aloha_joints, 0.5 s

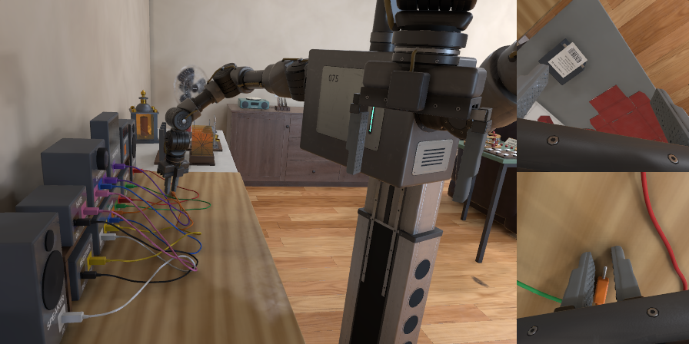R joints 66 84 -103 86 -50 -12 -14, 337 -694 14, 6 -20 -98, -96 -29 0, 20. L joints 152 50 -133 117 -83 36 165, 413 398 414, 0 0 -100, -34 94 0, 110. Torso joints 785. Base. Camera 768 669 534, -49 -82 -29, -86 50 6
[2.654, 0.872, -2.318, 2.046, -1.447, 0.631, 2.880, 1.00, 1.155, 1.460, -1.802, 1.509, -0.871, -0.213, -0.251, 0.18, 0.785, 0.000, 0.000, 0.000]

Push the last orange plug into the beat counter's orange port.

[2.651, 0.870, -2.317, 2.045, -1.446, 0.630, 2.882, 1.00, 1.144, 1.416, -1.958, 1.751, -0.751, -0.845, -0.044, 0.18, 0.785, 0.000, 0.000, 0.000]
